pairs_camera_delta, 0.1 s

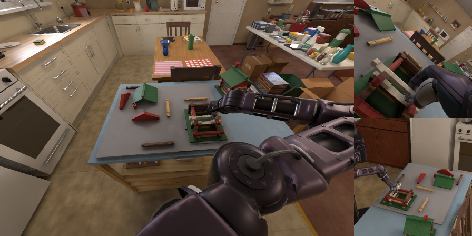R 168 -10 576, 0 66 75, -8 -75 65, 13, tips 13 26 104, 20 52 106, 5 51 105, -8 36 47, -18 35 43. Base. Head -45 49. Camera 1356, 0 -65 -76

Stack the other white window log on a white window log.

position x=+14 y=+3 z=+1 rotation rx=+0.0 ry=+0.4 rz=+0.2 grip=-13 thumb thumb_x=+1 thumb_y=+14 thumb_z=-4 index index_x=-1 index_y=-7 index_z=-2 middle middle_x=+0 middle_y=-6 middle_z=-3 ring ring_x=+0 ring_y=-1 ring_z=+1 little little_x=+0 little_y=+0 little_z=+0 | base forward=+0 left=+0 turn_left=+0.0
